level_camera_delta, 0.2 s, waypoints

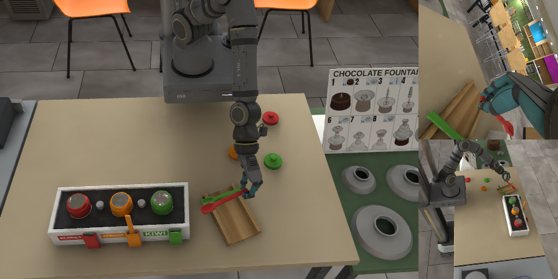R 121 860 544, -22 97 -12, 39 -3 -92, 7, tips 12 28 104, 19 46 106, 4 49 105. Base. Camera 962, 2 77 64, 100 -2 0

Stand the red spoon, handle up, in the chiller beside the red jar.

R450452484496507493493t504515495i498489495m500495498 B500500500
